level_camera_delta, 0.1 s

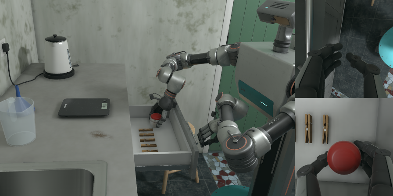R 79 709 1238, -38 92 -9, -22 0 97, 57, tips 0 -37 145, 23 30 146, 0 37 147, -23 32 146. L 306 739 1105, -49 86 13, 87 46 19, 8, tips 0 14 144, 23 -12 146, 0 -12 146, -23 -12 146. Base. Camera 736, 2 42 91, 100 -4 0

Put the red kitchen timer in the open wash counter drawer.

R501502500500500500504t500498500i500502500m500503500r500501500 L500500500500500500501t500501500i500499500m500499500r500499500
